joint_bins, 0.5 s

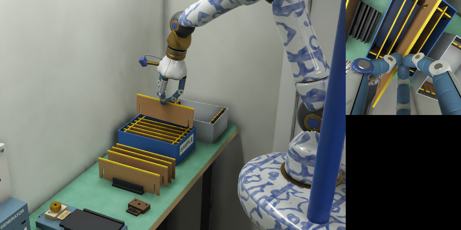R joints -15 19 -6 105 7 45 74, 535 99 190, 19 8 -98, 37 -93 0, 1, tips 0 -10 146, 6 4 146, -6 4 146. Torso joints 518. Base. Camera -520 1029 808, 67 -61 -43, -67 -74 2

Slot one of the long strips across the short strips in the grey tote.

177 144 128 104 151 131 62 0 128 128 128 129 127 128 127 127 128 128 128 128 128
